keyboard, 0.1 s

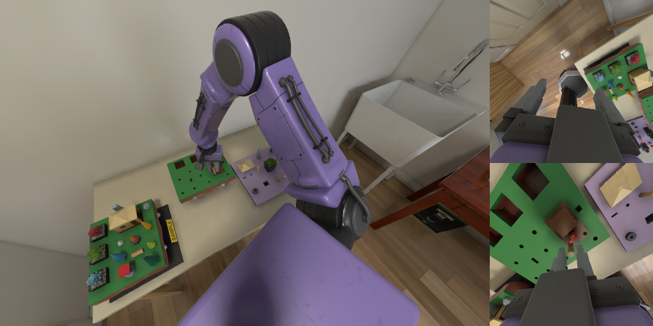R -135 576 408, 0 100 0, 100 0 -1, 22. L -523 377 -106, 0 100 0, 26 0 97, 94. Base. Head -45 53. Camera 718, 0 80 60, 100 0 0

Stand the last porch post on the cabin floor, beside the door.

R> d9 r4 w3 q3
